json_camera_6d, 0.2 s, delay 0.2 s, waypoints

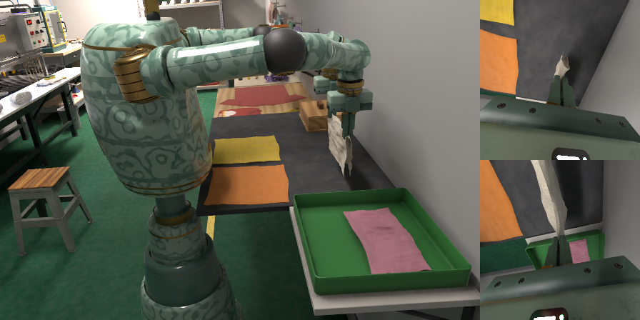R 299 -72 1051, 7 91 42, 100 -6 -2, 2. L 296 -149 1218, 8 91 42, 100 -7 -2, 2. Base. Camera 583, -7 -91 -42
{"right": {"position": [0.299, -0.072, 1.051], "rotation": [-0.010, -0.417, 0.909, 0.998, -0.065, -0.019], "gripper": 0.002}, "left": {"position": [0.296, -0.149, 1.218], "rotation": [-0.008, -0.417, 0.909, 0.997, -0.073, -0.025], "gripper": 0.002}, "base": [0.000, 0.000, 0.000]}

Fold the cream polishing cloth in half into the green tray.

{"right": {"position": [0.298, -0.079, 1.048], "rotation": [-0.001, -0.413, 0.911, 0.998, -0.062, -0.027], "gripper": 0.000}, "left": {"position": [0.296, -0.156, 1.215], "rotation": [-0.012, -0.418, 0.908, 0.997, -0.070, -0.019], "gripper": 0.001}, "base": [0.000, 0.001, 0.000]}
